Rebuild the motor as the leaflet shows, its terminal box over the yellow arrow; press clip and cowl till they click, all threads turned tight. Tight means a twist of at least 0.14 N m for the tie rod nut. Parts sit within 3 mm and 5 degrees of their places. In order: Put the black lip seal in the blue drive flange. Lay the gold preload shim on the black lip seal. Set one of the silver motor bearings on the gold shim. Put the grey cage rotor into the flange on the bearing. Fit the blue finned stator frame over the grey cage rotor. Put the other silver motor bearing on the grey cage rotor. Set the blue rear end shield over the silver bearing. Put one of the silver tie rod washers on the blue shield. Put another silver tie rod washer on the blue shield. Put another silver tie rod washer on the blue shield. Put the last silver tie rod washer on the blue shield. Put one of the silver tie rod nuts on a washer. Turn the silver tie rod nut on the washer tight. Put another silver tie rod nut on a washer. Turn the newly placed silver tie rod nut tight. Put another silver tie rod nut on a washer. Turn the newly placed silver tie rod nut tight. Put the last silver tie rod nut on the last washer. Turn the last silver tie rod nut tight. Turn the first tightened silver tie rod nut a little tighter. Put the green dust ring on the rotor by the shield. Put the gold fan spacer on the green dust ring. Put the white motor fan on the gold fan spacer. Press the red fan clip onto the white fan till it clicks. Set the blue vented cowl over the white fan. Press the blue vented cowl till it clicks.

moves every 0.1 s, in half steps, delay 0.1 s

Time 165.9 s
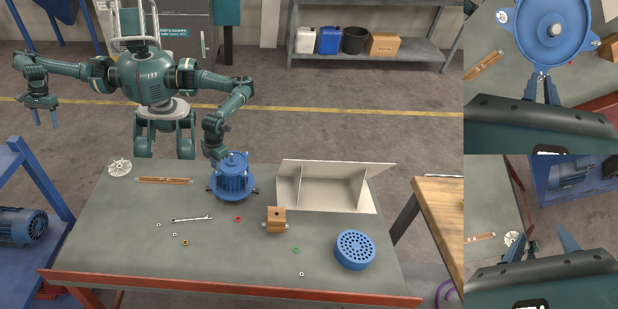C544 R308690490491596473401493509062e265654561 L481716454500600499565500424014e509669523

L500526500
L500522500
L500514500
hold
hold
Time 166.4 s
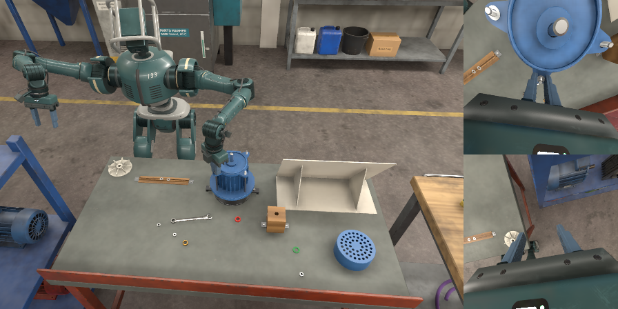C544 R308690490491596473401493509062e265654561 L481722454500600500565500424014e509671523

hold
L500500500500500500510
L500500500500500500508
hold
hold
L500486500
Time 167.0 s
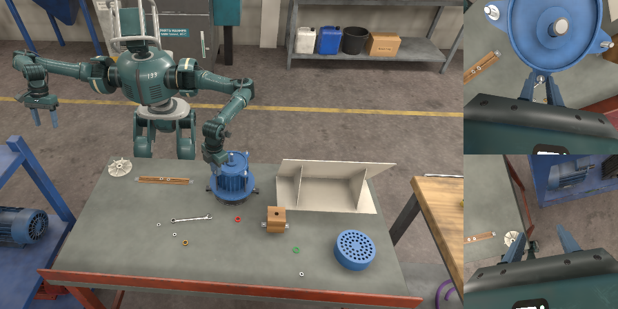C544 R308690490491596473401493509062e265654561 L481722454500600499565500424022e509671523

L500460500
L488454505500504500500
L468468516500510500500
L445494525500518500505e496490499
L428528533500524500500e495500494
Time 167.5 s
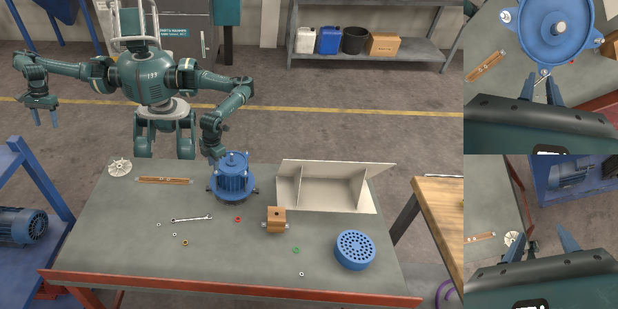C544 R308690490491596473401493509062e265654561 L477715455500600499562500422022e509669523

L418548538500528500500e491508487
L415554540502528501500e490512485
L415554540502528501500e483510478
L416554538499528502500e481508478
L416554538499528502500
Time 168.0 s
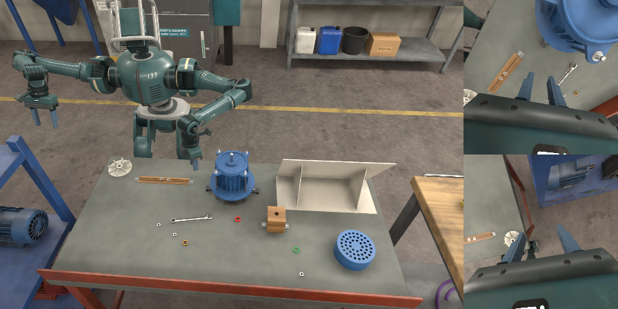C544 R308690490491596473401493509062e265654561 L455726465500600500540500409027e506670519

L415554540500528500500
L416554538500528500500
L416554538499528502500
L416554538499528502500e447514460
L418552538500528500500e443512460
